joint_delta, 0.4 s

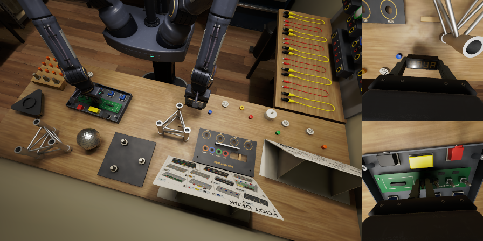R joints -3 56 -2 101 -39 29 40, 461 -159 36, -1 0 -100, -5 -100 0, 13. L joints 26 32 -1 117 -40 27 5, 367 354 90, 0 0 -100, -5 -100 0, 79. Torso joints 580. Base. Camera 806 370 858, -39 -7 -92, -26 97 3

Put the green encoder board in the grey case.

R499507496497499495503487 L500500500500500500500490 B500500500
